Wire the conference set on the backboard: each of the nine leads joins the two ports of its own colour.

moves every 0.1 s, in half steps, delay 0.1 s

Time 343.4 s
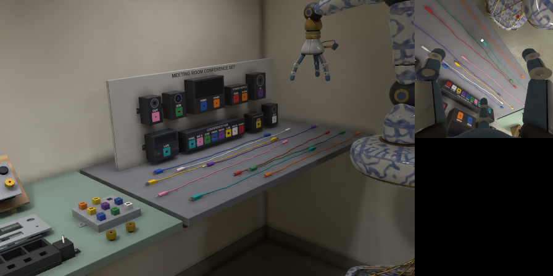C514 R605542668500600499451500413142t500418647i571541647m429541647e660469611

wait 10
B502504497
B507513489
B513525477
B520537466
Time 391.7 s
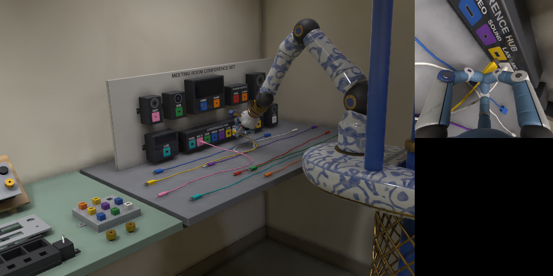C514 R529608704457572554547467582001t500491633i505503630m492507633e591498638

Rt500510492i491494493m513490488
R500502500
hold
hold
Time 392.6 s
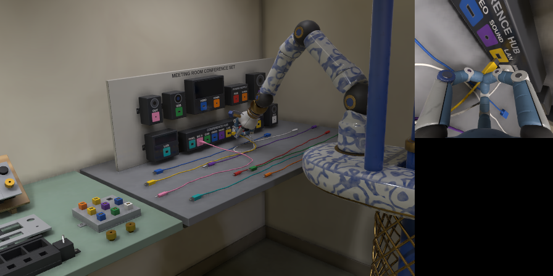C514 R528609705457575551546469583001t500491633i505503630m492507633e591498638

R490498506488500496500
R494502506
hold
R500504504
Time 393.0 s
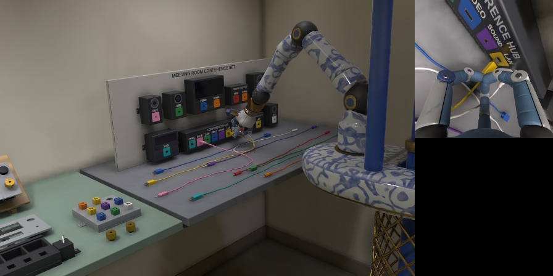C514 R527609706459578547546473585001t500491633i505503630m492507633e589499638

R499504506
R499504506
R500502504
R498500504
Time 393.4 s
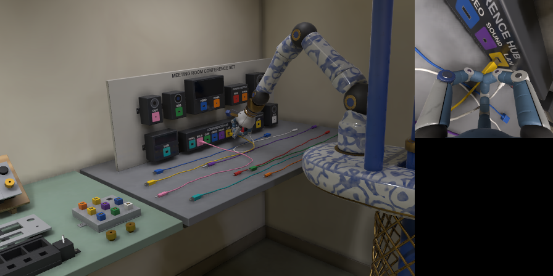C514 R527610707459578547546473585001t500491633i505503630m492507633e589500639

R495500504
R494498506
R494498506t500511492i490494492m514490487
Rt500513490i488493490m516489485
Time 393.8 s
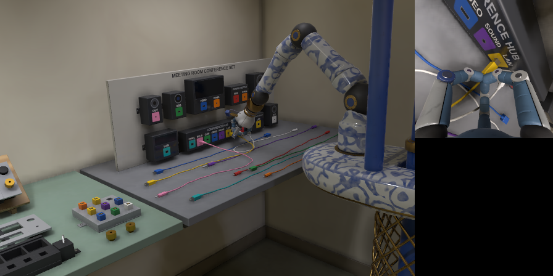C514 R526610708459578547546473585001t500491633i505503630m492506633e588500639

Rt500514489i487492488m518488483
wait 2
R492500507
R488500510
R486500513
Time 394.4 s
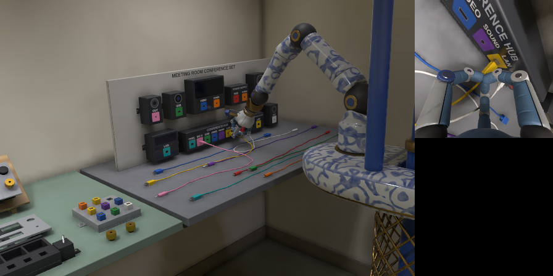C514 R526610708459578547546473585000t500491633i504503629m492507633e588501639

R485496515i487492489
R483498518
R483498518
hold
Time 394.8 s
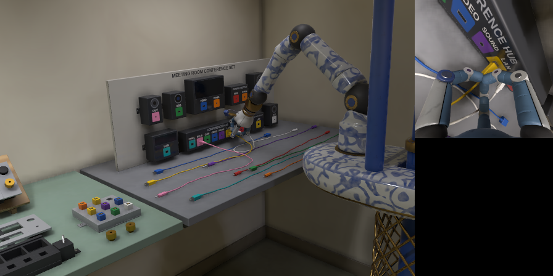C514 R525609709459578547546473585000t500490633i504502629m491506633e586502639

hold
hold
R498500504i488493490m518489484
R504498497t500510493i493496494m513492488
R505500496t500500497i503501500m502498495
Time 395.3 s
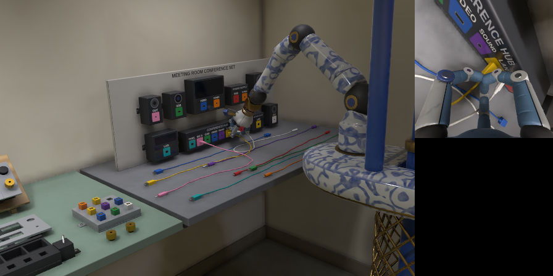C514 R525609709459578547546473585000t500490633i504503629m492506633e587501639

Rt500493499i510506503m494502499
Rt500492500i511506503m492503499
R501496498500502500500t500493501m491503501
R506486492500504500500i505503502m496502501
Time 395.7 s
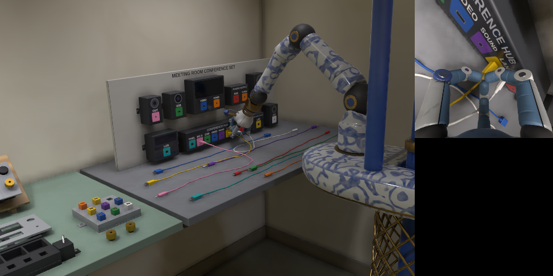C514 R525609709459578547546473585014t500484632i512507631m487508632e587501638

R515474485500506500500i502501501
R529460479500514500500
R540452480498520499500m501500500
R552456491499528497500
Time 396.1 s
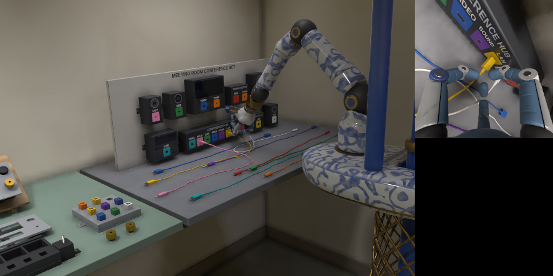C514 R529603706462578550552473581020t500482632i515509632m484509632e587494631

R562466506499536497500
R567476520499540497500
R569486528499540497500
R567492536499540497500
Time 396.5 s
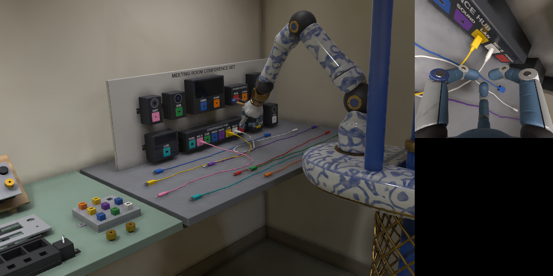C514 R543597708476579557570473566019t500482632i515509632m485509632e580490620

R567498540499540497500
R566502542499542497500
R565504544499542497500
R562506544500540496500
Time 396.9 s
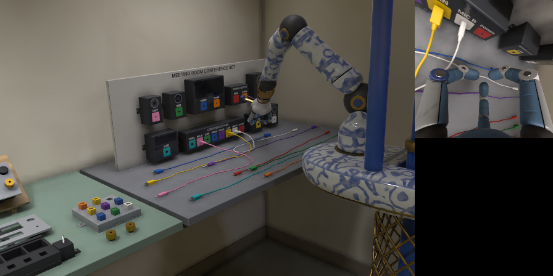C514 R557597716494580560586474544019t500482632i515509632m485509632e569497616

R564506545500540496500
R563506547499540497500
R563508547501538498500
R564510545501538498500
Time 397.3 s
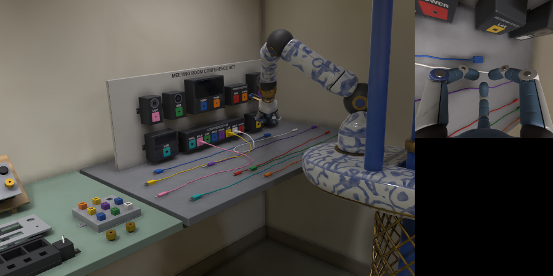C514 R571598725512581558594473519019t500482632i515509632m485509632e560510619

R564510545499540497500
R564512545499540497500
R564516545499538497500
R562520544498538499500
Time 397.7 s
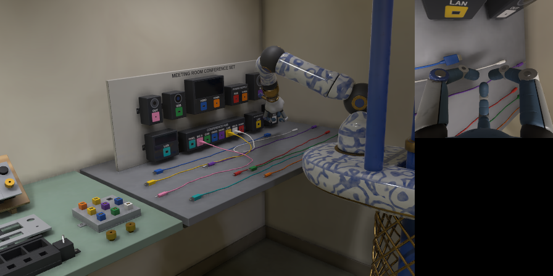C514 R585600735529581552595471491019t500482632i515509632m485509632e558525628

R558522544500538500500
R552530539500534500500
R542534531500530500500
R530536520500522500500
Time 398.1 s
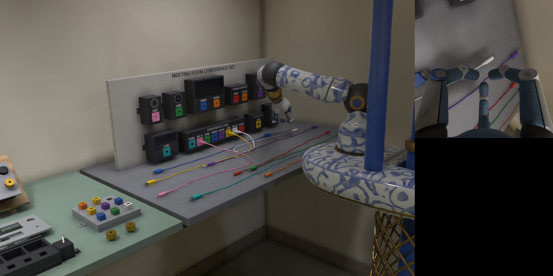C514 R596606743541581542590471467019t500482632i515509632m485509632e562538639

R517534511500514500500
R506522506500506500500
hold
R500500500
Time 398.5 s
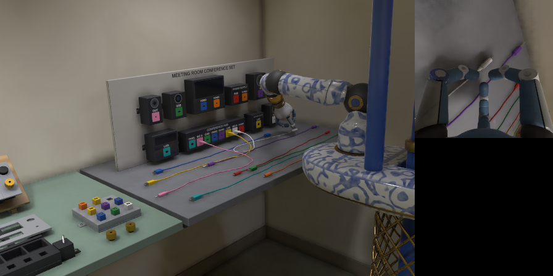C514 R600611745545581537586470459019t500482632i515509632m485509632e565543642

hold
hold
R503502504
R506504506
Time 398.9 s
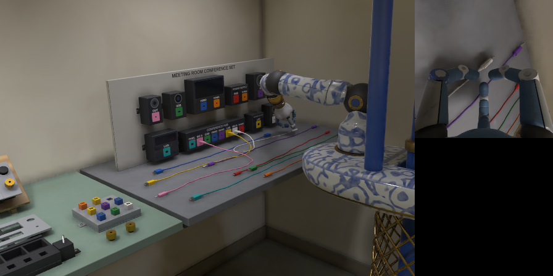C514 R600611745545581538587470460019t500482632i515509632m485509632e565543643

R508506506
R508506506
R507506508
R505508507
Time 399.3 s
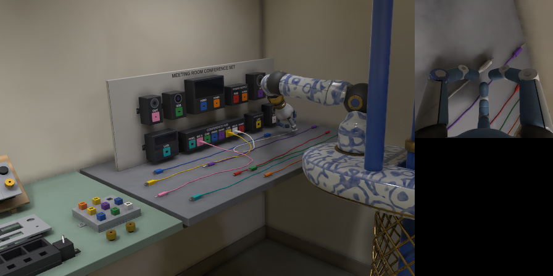C514 R601613747545581538587470459019t500482632i515509632m485509632e566544644

R506508506
R506508506
R506508506
R506508506
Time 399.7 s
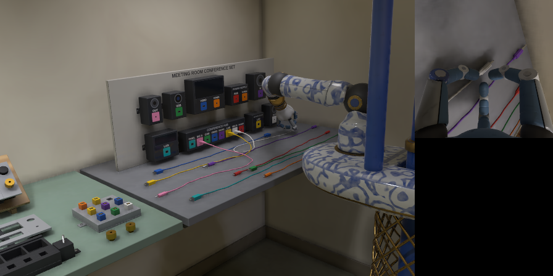C514 R602614748545581538586470460019t500482632i515509632m485509632e568546645

R504508505
R503510504
R504512502
R504512502
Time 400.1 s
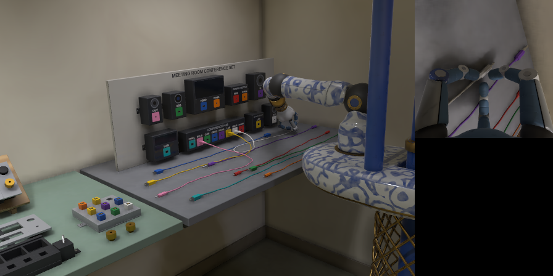C514 R603616749545581538587470460019t500482632i515509632m485509632e569547646

R502510501
R502510501
R500510500
R500500500t500500501
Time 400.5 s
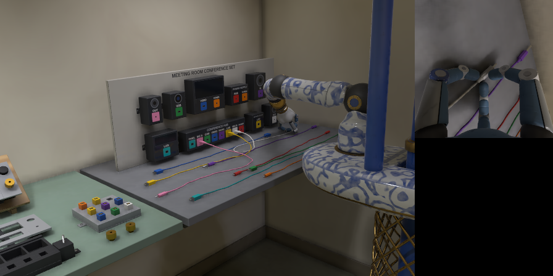C514 R603618749545581538587471460019t500483632i515509632m485509632e569548647

hold
hold
Rt500499501
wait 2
R503502499t500501500i499500500
R503506499t500505500i496498500m504497500
R501508498
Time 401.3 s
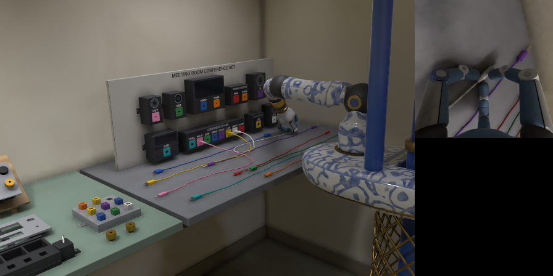C514 R603618749545581538587471460019t500483633i515509633m485509632e569548647

R501508498t500505500i496497500
R503508499t500504500i496497500m504497500
Rt500504500i496497500m504497500
Rt500502500i499500500m501499500
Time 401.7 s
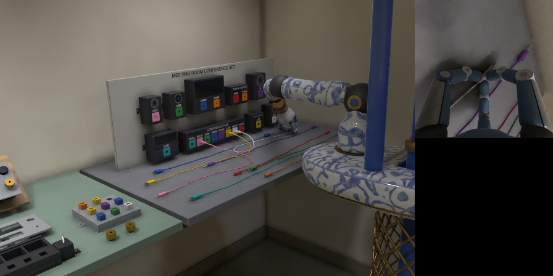C514 R603618749545581538587471460008t500489633i511506633m490507633e569548647

Rt500503498i495498497m504497497
Rt500503497m504497496
hold
R503498499i498498499
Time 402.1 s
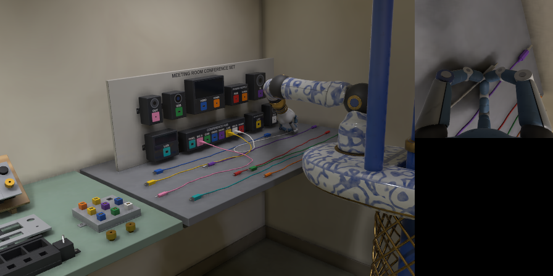C514 R603618749545581538587471460006t500489633i508505630m490507633e569548647

R501490498t500504497m505496495
R496482498
R492476494t500505496i498498500m506495494
R490474493t500506496i494497497m507495494
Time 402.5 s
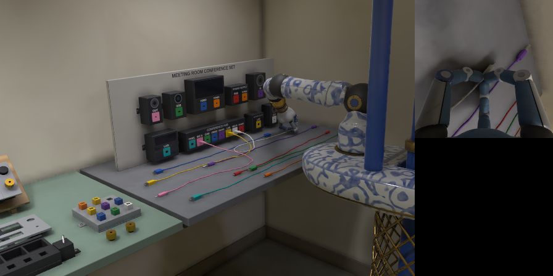C514 R603616748545581538587471460005t500489632i508504630m491506632e568546646

R489472492m508494494
R490476493t500507496i494497497
R494482494i494497496m509493493
Rt500508495i494496496m510493492
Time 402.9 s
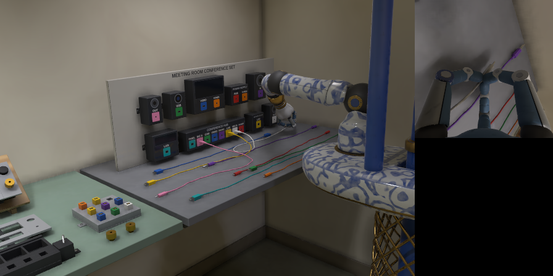C514 R601611747545581538587471460002t500490632i505503629m491507632e566543644

R498496499t500509494i493496495m511492491
hold
Rt500510493i492495494m512491490
hold
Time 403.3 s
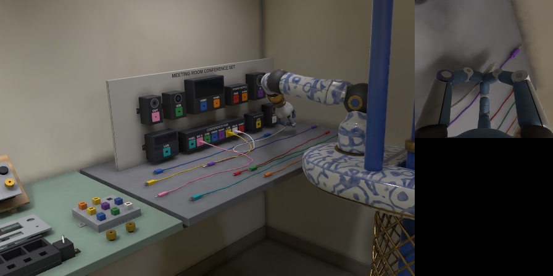C514 R601610747545581538587470460002t500490633i505503629m491507633e566543644

R498498499
R497486496501492498500
R494472494501484498500
R492458494501474498500
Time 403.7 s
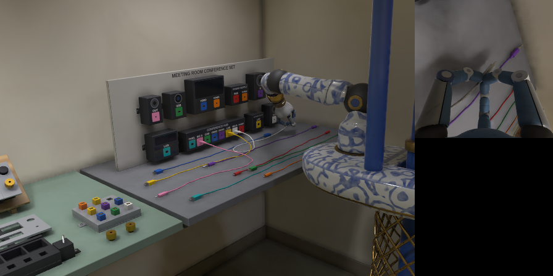C514 R600609746544580540588470463002t500490633i505503629m491507633e565539642

R492450494501468498500
R496454495501464498500
R499462502503462499500i491495494m513491489
R502472510502462501500
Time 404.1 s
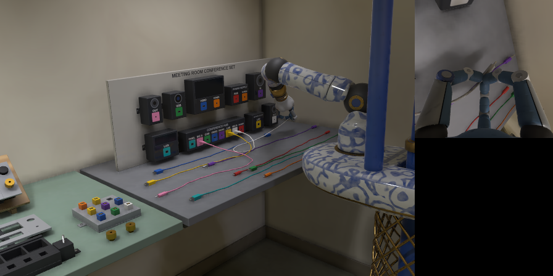C514 R599600745534580550594469484002t500490633i505503629m491507633e565525637

R507478513500464500500t500512492i490494492m515490487
R510484515500464500500t500513490i488493490m516489485
R509492514502462501500t500514490i487492490m517488484
R509496514502462501500
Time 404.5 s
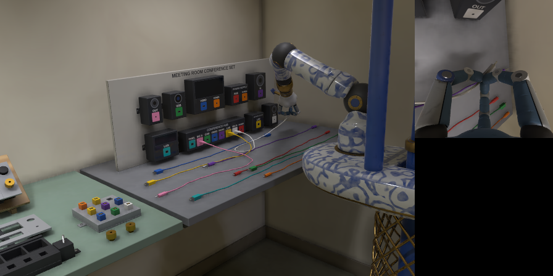C514 R599596748520579558595469509001t500491633i504503629m492507633e576512639

R510500512502462501500
R509502514502462501500
R510506512502464501500
R508508511502462501500
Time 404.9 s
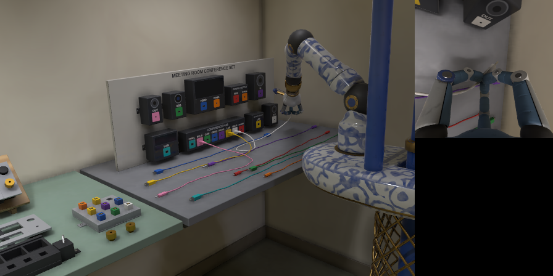C514 R600596751504578562589469534001t500491633i504503629m492506633e594504644

R506510510502462501500
R507512513501462503500
R503516515501462503500
R500518518501462503500
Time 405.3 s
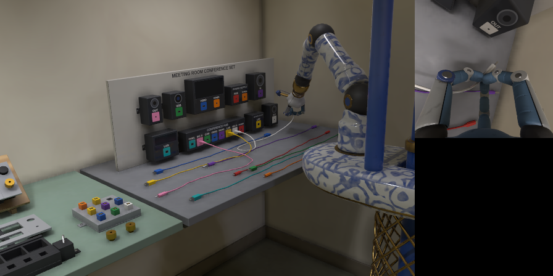C514 R601598753487577562577468555001t500491633i504503629m492506633e614503650

R497522519501462503500e571536529
R491526525501462503500
R485530528501462503500
R480532530502466501500
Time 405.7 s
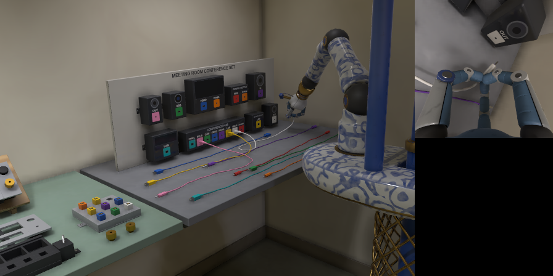C514 R599603758471577557560468574001t500491633i504503629m492506633e626512656

R478532529502472501500
R478528525501480503500t500513491i489493492m516489486
R483520518501486503500t500511492i491494493m514490488
R491510509m513491488
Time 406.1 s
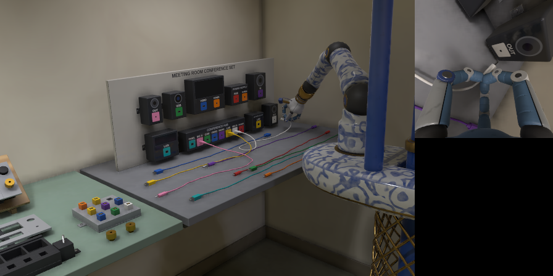C514 R594608764460576551546468583001t500491633i504503630m492506634e627523661

Ri491494493m514490488
hold
hold
hold
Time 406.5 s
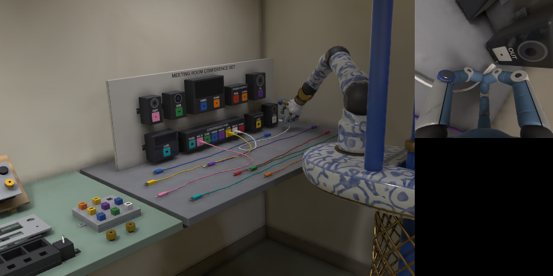C514 R593609764459575551544468584001t500491634i504503630m492506634e627524661

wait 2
R500500500500498500500
R496498503
R493496505500496500500
R490494506501496498500
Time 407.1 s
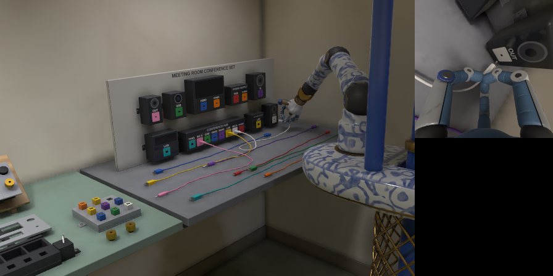C514 R592609765458576550543468584001t500491634i504503630m492506634e627525662

R490494506501496498500
R490494506500496500500
R490496506500496500500
R494500506
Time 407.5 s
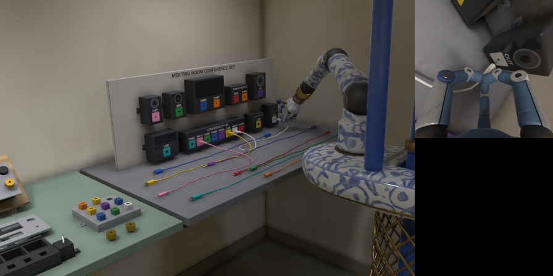C514 R590608766457576549540467586001t500491634i504503630m492506634e625527662

R497502505
R500504504
R500504504
R500504504
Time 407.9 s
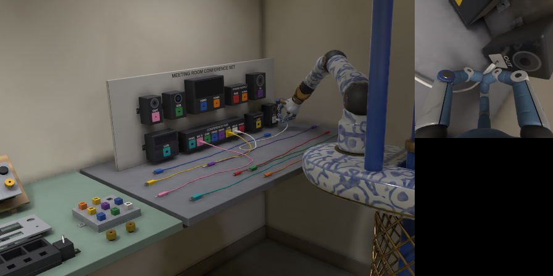C514 R590609767457576549540467586001t500491634i504503630m492506634e625528663

R499504506
R497502505
R495498504
R494498503
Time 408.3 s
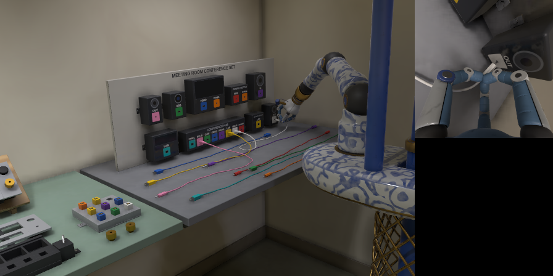C514 R590609768457576549540467586001t500491634i504503630m492506634e624530663

R494498503
Rt500512491i490494492m514490487
Rt500513490i488493491m516489485
Rt500514489i487492489m518488483
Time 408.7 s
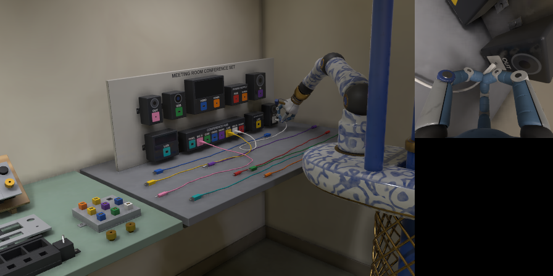C514 R589609769457576549540467586001t500491634i504503630m492506634e623530664

Rt500511492i491494493m514491488
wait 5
R495500504
R492500507
R487500511t500512491i490494492m514490487
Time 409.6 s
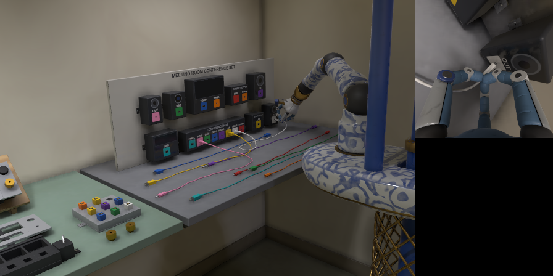C514 R589609769457576549540467586001t500491634i504503630m492507634e623531664

R485500515t500513490i489493491m516489485
R486500513t500515489i487492489m518488483
R487500511t500515488m519488482
R488500510
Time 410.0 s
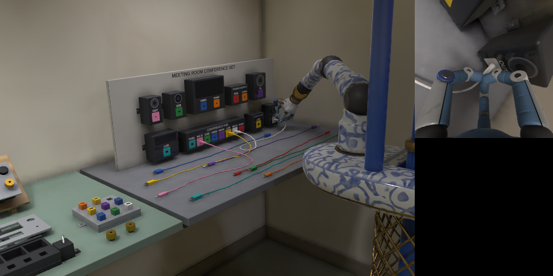C514 R588609770457576549540467586000t500490634i504502629m491506634e621534664

hold
R488502510
hold
hold
R496500503m519489483
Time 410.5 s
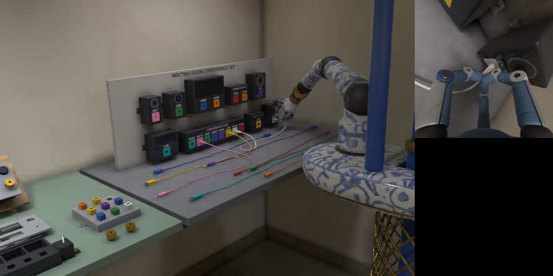C514 R588609770457576549539467586000t500489633i503502629m491505634e621534664

R504498497t500511492i493496494m513492488
R504498497500500500500t500501496i503502500m503498495
Rt500494499i511506503m495503498
Rt500492499i511507503m493503499
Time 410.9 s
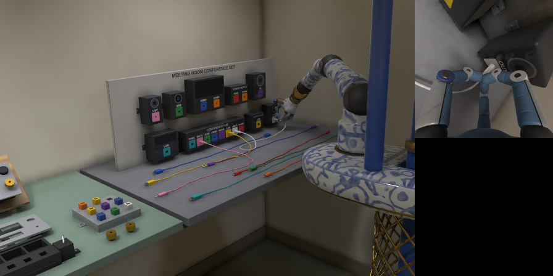C514 R588609770457576549539467586002t500489633i505503629m491506633e622533664

R501496498t500492501m492504500
R508488493500502500500t500496501m496502501
R513476484500506500500t500499500
R519462472498510499500t500501500
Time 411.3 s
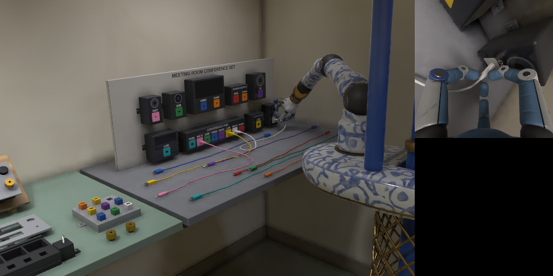C514 R589607769457576549540467585020t500481633i515509632m484509632e623528663

R518452462498516499500
R505456448496524498500
R486464436496532498500
R469478431496536498500
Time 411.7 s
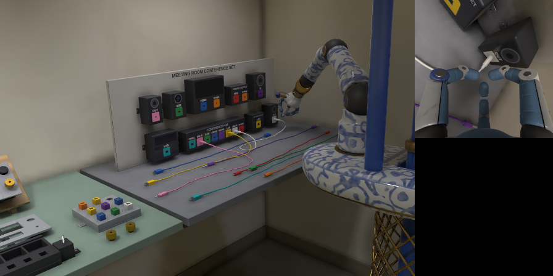C514 R591598760465577554552468579020t500482633i515509632m484509633e621510655

R458490430496536500500
R452500433494536499500
R446506435495536497500
R441510437495536497500
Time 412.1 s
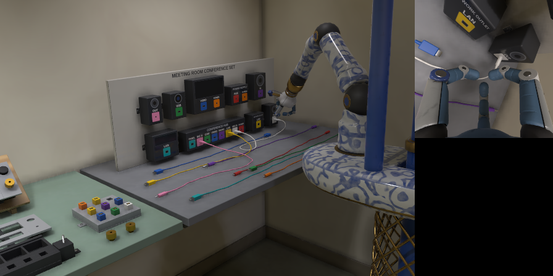C514 R583597746480578559570470564020t500483633i515509632m485509633e604499644

R440512439496538498500
R441514441496538498500
R441516444497536496500
R446520449497536496500
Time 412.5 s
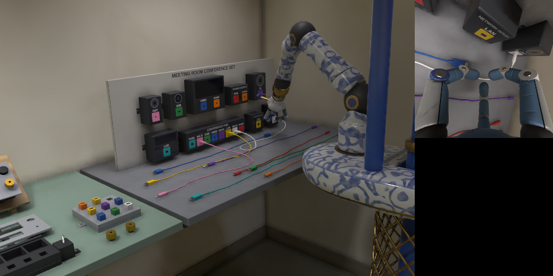C514 R572600734496580559585471545020t500483633i515509632m485509633e576502630

R450526453497536496500
R461532463496532498500
R474538477498526499500
R490540493498520499500
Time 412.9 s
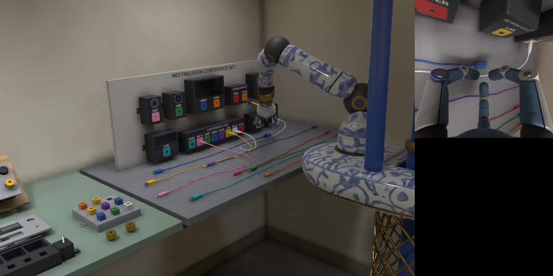C514 R564606725510582557593472524020t500483633i515509632m485509633e557516619

R498534504499514497500
R504522505
R504508502500502500500
hold
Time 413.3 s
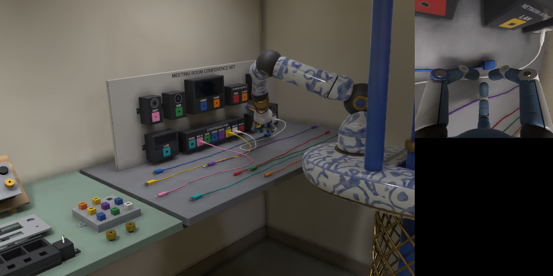C514 R564611725516582555594471516020t500483633i515509632m485509633e553522619

hold
hold
R500502504500502500500
R500504509
R499506511500504500500
